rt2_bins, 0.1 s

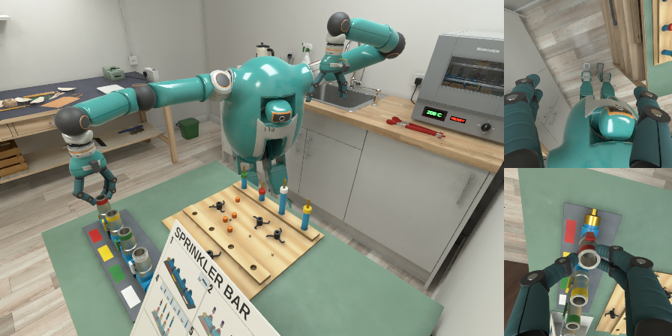R 410 -703 134, 1 0 -100, -60 80 0, 21, tips 0 -20 145, 12 17 146, -12 19 146. L 325 97 330, 0 0 -100, 0 -100 0, 126, tips 0 75 145, 12 -74 147, -12 -74 147. Base. Camera 1146 -512 635, -79 31 -53, 35 94 2

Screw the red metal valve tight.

0 128 128 128 128 128 115 243 128 128 128 128 128 128 128 128 128 128 128 128 128 128 128 0 128 128 128 128 128 128 128 128 128 128 128 128
